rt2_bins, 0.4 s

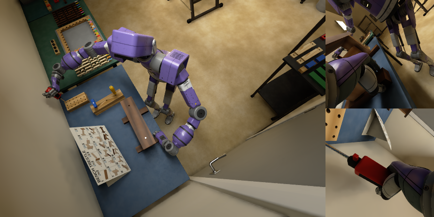R 562 -585 1049, 97 -26 -1, 26 97 2, 1, tips 15 38 121, 21 58 123, 4 49 123, -12 51 121. L 399 250 822, 9 -28 -96, 50 84 -20, 38, tips 13 -20 124, 20 -73 125, 2 -74 125, -15 -75 121. Base. Camera 578 470 2111, -29 -23 -93, -49 87 -6

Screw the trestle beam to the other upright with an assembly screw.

0 128 128 157 128 128 128 255 128 128 128 128 128 128 128 128 128 128 128 128 128 128 128 128 128 128 193 128 128 127 128 128 128 128 128 128 129 129 128 128 128 128
